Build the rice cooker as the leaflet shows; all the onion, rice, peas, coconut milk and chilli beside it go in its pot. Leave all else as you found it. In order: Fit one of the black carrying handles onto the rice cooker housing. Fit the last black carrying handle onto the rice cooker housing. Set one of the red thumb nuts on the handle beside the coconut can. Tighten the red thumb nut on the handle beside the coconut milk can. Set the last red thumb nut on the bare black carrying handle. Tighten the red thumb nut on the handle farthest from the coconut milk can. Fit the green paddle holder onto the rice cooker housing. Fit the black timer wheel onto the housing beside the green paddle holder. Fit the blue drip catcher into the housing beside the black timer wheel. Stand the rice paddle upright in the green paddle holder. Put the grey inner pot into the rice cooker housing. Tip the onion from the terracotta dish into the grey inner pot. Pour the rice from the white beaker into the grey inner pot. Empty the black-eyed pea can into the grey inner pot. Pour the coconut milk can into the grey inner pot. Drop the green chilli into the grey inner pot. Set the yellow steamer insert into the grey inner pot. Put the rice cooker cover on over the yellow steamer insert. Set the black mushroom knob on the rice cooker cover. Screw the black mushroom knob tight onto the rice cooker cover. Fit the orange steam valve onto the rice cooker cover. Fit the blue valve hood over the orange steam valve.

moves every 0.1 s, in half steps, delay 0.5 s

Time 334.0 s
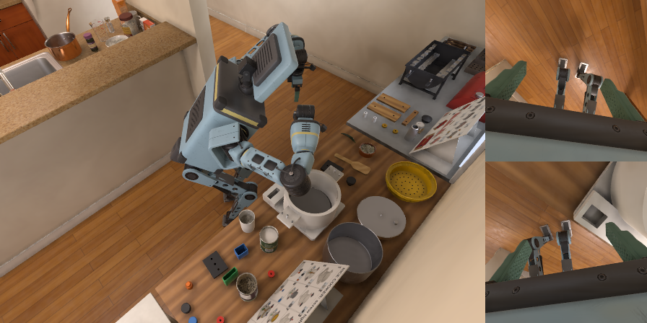C552 R546766464500600499501499400110e529723391 L548757552500600500502500400110e529714626

hold
R500496500 L500496500
R500488500e506510502 L500488500e506506499
R500476500e511512506 L500476500e510504497
R500466500e508502506 L500466500e508494496
R500458500e507492508 L500458500e505482494
R499450502e507486510 L499450502501500498500e505480494
R499446502500500497500e506478509 L500446500e502472494
R500460500e501478506 L500460500e501474496
R500462500e501476506 L500460500e500472497
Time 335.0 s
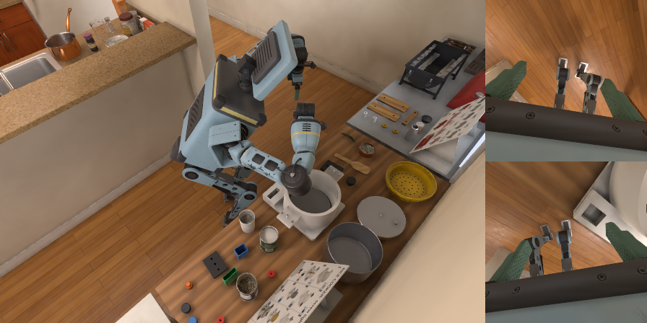C552 R546761464500600500501500400110e530724392 L548752552500600500502500400110e530714626

R500460500e499474504 L500460500e500470497
R500454500e501470506 L500456500e501470496
R500458500e499470504 L500458500e498468499
R500458500e498468503 L500458500e497464498
R500456500e496468505 L500456500e497464498
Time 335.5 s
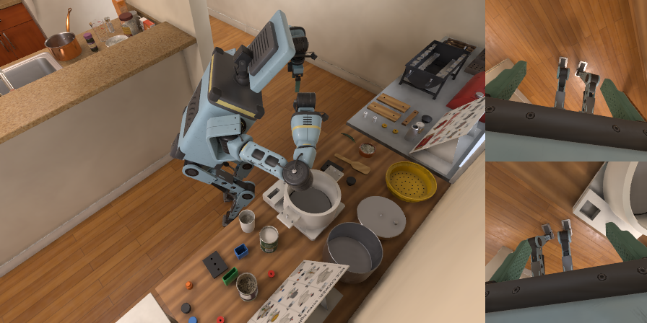C552 R546750464501600499501499400110e531720394 L548741552501600500502500400110e531708625

R500456500e496466505 L500454500e495464496
R500456500e496466505 L500456500e495464496
R500462500e495468504 L498462499e494466498
R500460500e494466505 L498460499498500499500e494464498
R500458500e492464504 L500458500e492464497
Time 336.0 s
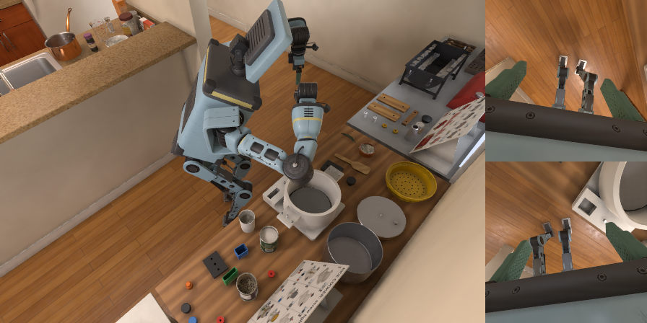C552 R546737464501600499501499400110e531712395 L548729552500600500502500400110e530699624

R500456500e491464506 L502456501e491464496
R500458500e489464504 L500458500e491462496
R502462501e488468506 L500464500e489466494
R500472500e485472504 L500474500502500501500e489472494
R502482501e485480504 L502482501e489482494
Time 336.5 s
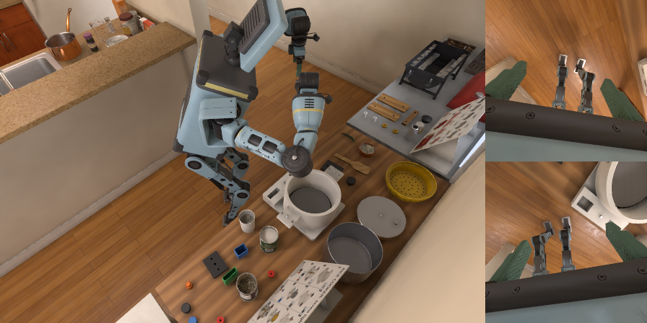C552 R546726464501600499501499400110e530703396 L548717552501600500502500400110e529690623

R502498501500498503500e492498504 L503498500500500503500e498502496
R502504501e500508503 L503504500e502510497
hold
hold
hold
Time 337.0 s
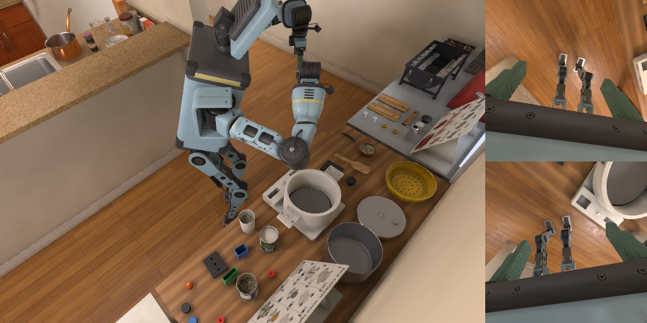C552 R546716464501600499501499400110e527694398 L548707552501600500501500400110e526680621

L492494507500500500500
L487488518500502503500e485480516
L476480535501504506500e469464534
L464472551501504508500e454456548
L453466565499506512500e439454557
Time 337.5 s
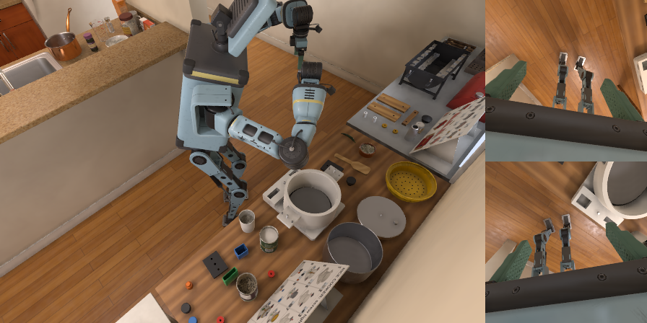C552 R546717464500600499502499400110e526694398 L548708552500600500502500400110e526681621

L448460576499508514500e427450560
L445462579501506516500e422454556
Re500496500 L444458578502506514500e420458550
L451464568500506513500e428468538
L459470557500506510500e444486531
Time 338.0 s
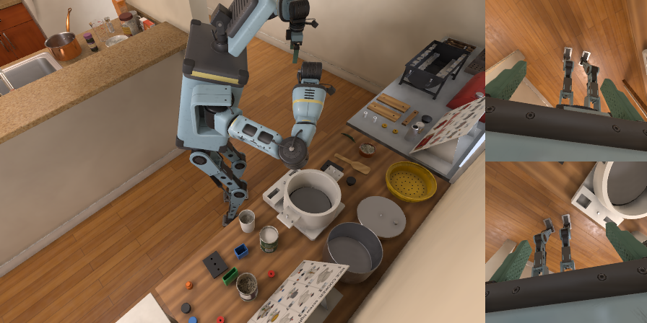C552 R546716464500600499502499400110e526694398 L542703561495600501499500400110e520675627

L471478541501504508500e467500520
L483488525e483500510
L494494511e492498504
L498498503
hold
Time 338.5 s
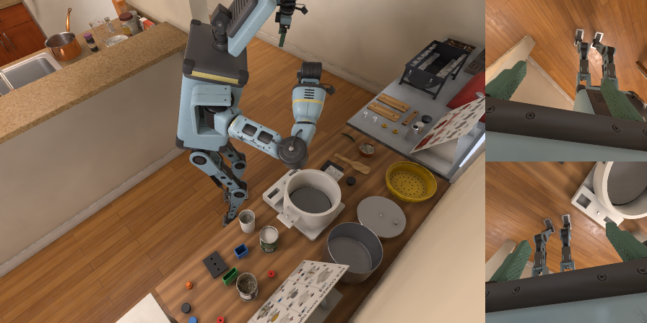C552 R546717464500600499502499400110e526694398 L528693582482598501492499400110e497663643

hold
hold
R499500502500502500500
R496500505503502502500
R494500508505504504500
R489502512508506506500
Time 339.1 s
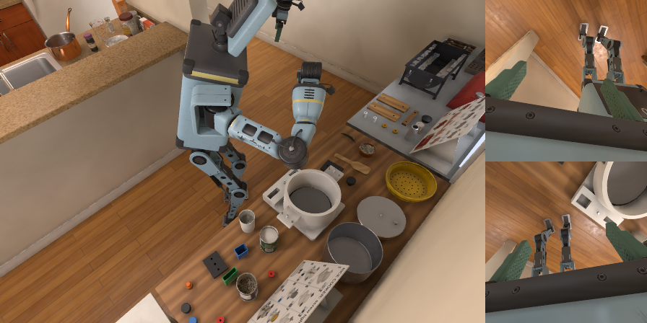C552 R546716464500600499502499400110e526693398 L525691586480598502492500400110e494663644

R484504518511506508500e496502495
R482504521514508511500e495500494
R479502527515510514500e496500495
R473500532518514516500e496502495
R469498537520516520500e493502492
R465494539522518524500e493502492
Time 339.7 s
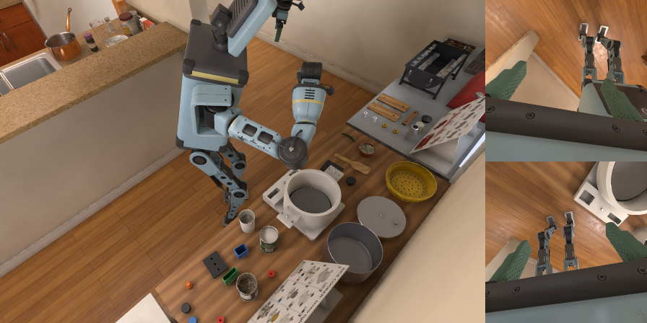C552 R545717466497600503499503400110e526694398 L525691586480598502492500400110e494663644

R463490542524522528500e492502491
R461488545525526534500e493506490
R461476548525528537500e491504488
R461470548526530542500e490504490
R461460548525532547500e488504489
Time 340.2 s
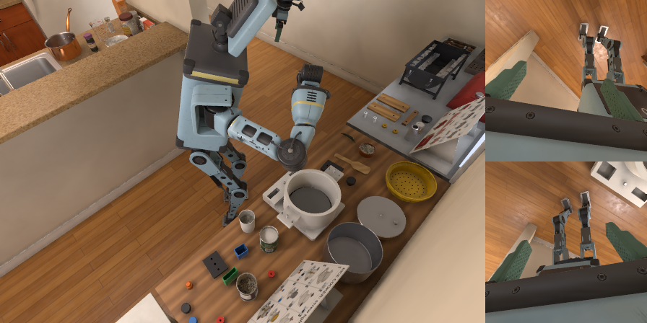C552 R538717474485597519486517402110e524695397 L525691586480598502492500400110e494663644

R465454549524534551500e490506490
R471446548524538558500e488506489
R479438547522540564500e488506486
R490430543521540568500e488506486
R503424540519540574500e487506488
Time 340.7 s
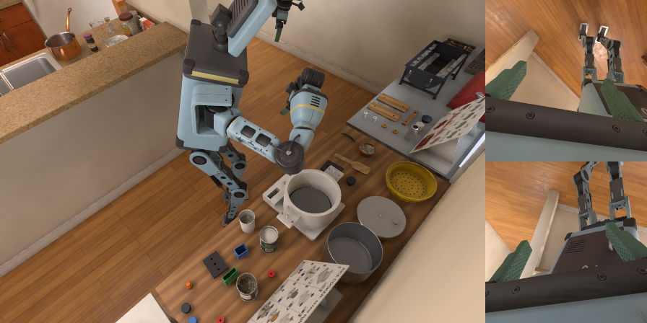C552 R528712487465581546456529415110e522695394 L525691586480598502492500400110e494663644

R519422534517542580500e485506486
R535422527518542586500e484506485
R550428520516542592500e484508485
R568434514515542596500e484506485
R582446504515540599500e484506485
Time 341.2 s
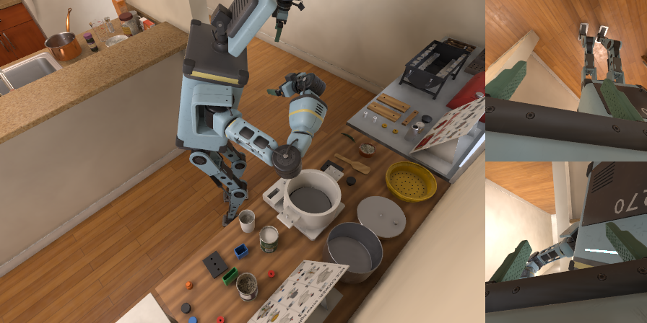C552 R521695501451540578416503446110e519697391 L525691586480598502492500400110e494663644

R596462495514540604500e484508485
R606474485515538606500e482504487
R610490478516538605500e484500488
R611504469517538600500
R611516463516538598500
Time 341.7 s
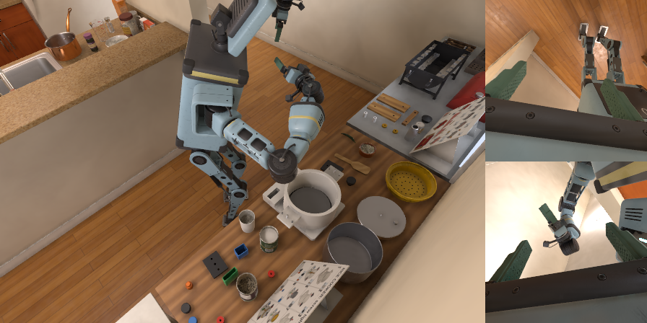C552 R532677506470497595422444473110e515697387 L525691586480598502492500400110e494663644

R603516460516540592500
R591518456513540585500
R578522454512538580500e498474496
R566526450512540577500e500478497
R550534450512538574500e500472500
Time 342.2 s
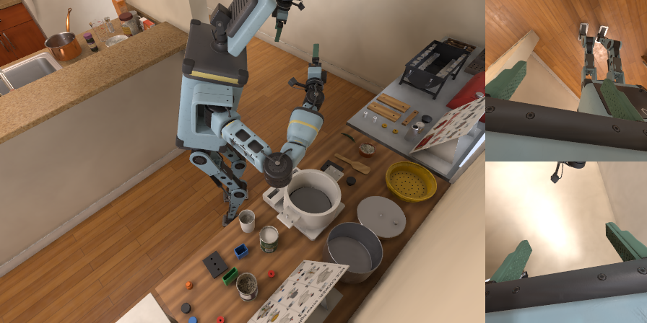C552 R563672501526478594503403476110e511697384 L525691586480598502492500400110e494663644

R534538448510538573500
R518544446507536570500
R503550447504536571500
R487550450502536570500e497466500
R472546451502534567500e494468498
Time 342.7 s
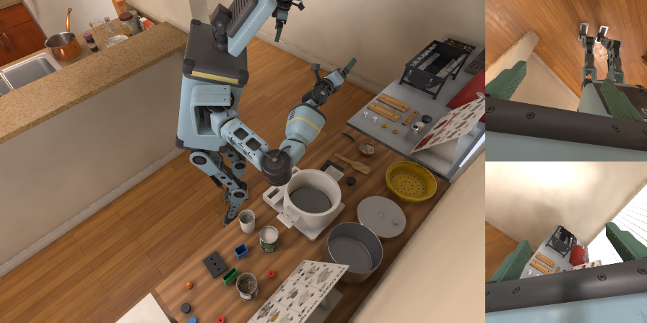C552 R584677490564500577554429455110e510692383 L525691586480598502492500400110e494664644

R459542451499532562500e494470501
R448540453496530562500e494470501
R438532456495528559500e494474501
R431528458492528557500e494478498
R426520459490526553500e494476501
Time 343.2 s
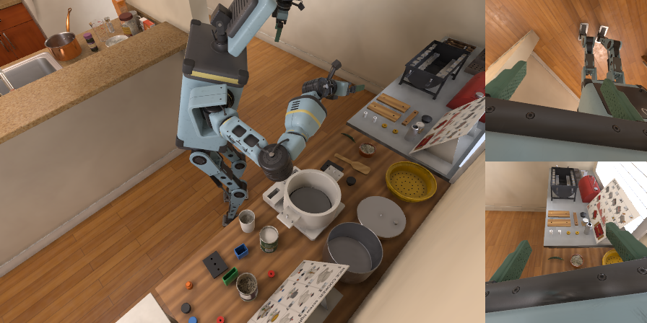C552 R587690475571547552566480428110e509682382 L525691586480598502492500400110e494663644

R425510460488522549500e491476498
R425504460488520546500e492474501
R426500462486518542500
R427496464485514539500
R430490467485512536500
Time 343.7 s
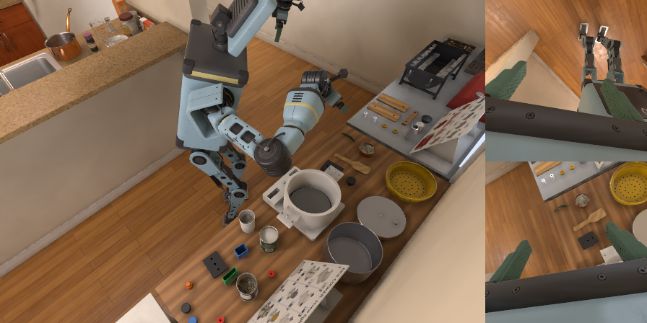C552 R571699462547582533546510412110e507675381 L525691586480598502492500400110e494664644

R434486468485512534500
R440486470485510529500
R446484472488508526500e493482500
R452482474487506523500
R458482476487504520500
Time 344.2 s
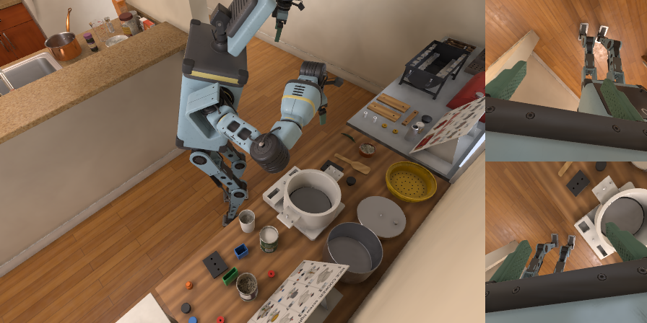C552 R552700453518597519527513405110e505671381 L525691586480598502492500400110e494663644

R463486479490504517500
R470486483492504514500
R476488485492502511500
R481490488493500510500
R488492493
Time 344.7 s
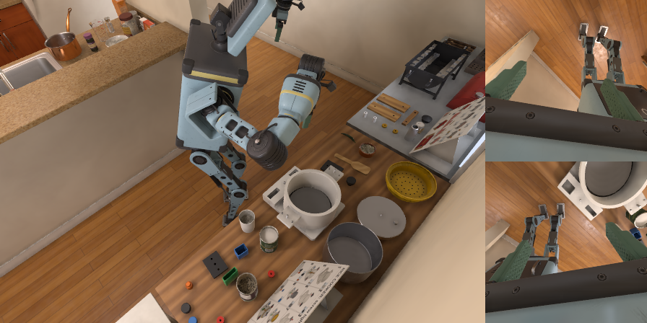C552 R535695445491599505515506401110e502667381 L525691586480598502492500400110e494663644

R494496495498500503500
R497498498
hold
hold
B501499498
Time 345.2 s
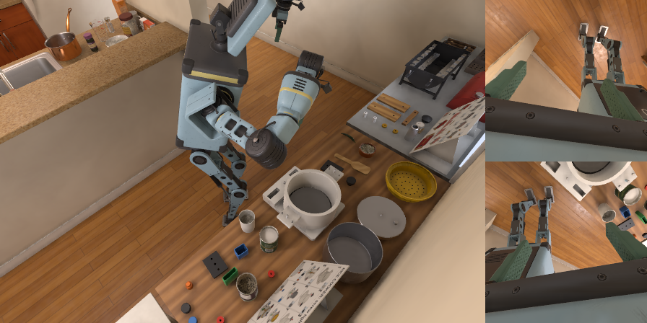C552 R529692441481598498512501401110e502666381 L525691586480598502492500400110e494663644

B503498490
B506495480
B510492469
B513489458
B516487449
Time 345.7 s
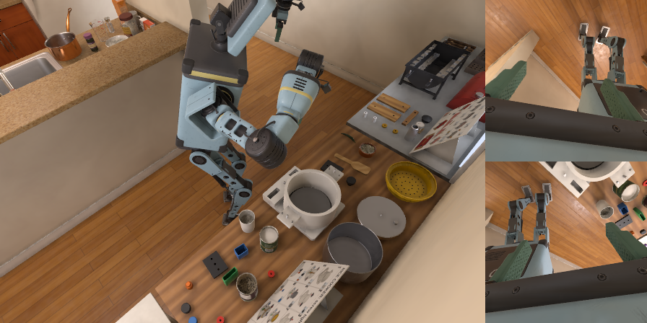C552 R528691440479598497512500401110e502666381 L525691586480598502491500400110e494663644

B518485441
B520483434
B522481429
B523480426
B524479422
